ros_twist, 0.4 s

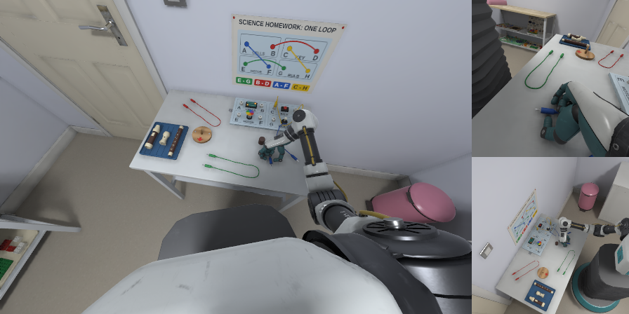R 393 -225 -2, -45 15 -88, 33 94 0, 16, tips 17 25 107, 17 69 108, 6 43 74, -10 40 66, -22 39 59. Base. Head -9 57. Camera 103 -15 637, 46 -9 -88, -16 -99 1

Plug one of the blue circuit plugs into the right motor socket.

twist: {linear: {x: 0.000, y: 0.000, z: -0.001}, angular: {x: 0.00, y: 0.00, z: 0.00}}
gripper: {position: 0.007}
thumb: {thumb_x: 0.001, thumb_y: 0.006, thumb_z: 0.000}
index: {index_x: 0.001, index_y: -0.016, index_z: 0.000}
middle: {middle_x: 0.000, middle_y: 0.000, middle_z: 0.000}
ring: {ring_x: 0.000, ring_y: 0.000, ring_z: 0.000}
little: {little_x: 0.000, little_y: 0.000, little_z: 0.000}
cmd_vel: {linear: {x: 0.000, y: 0.000}, angular: {z: 0.000}}
head: {pan: 0.00, tilt: 0.00}
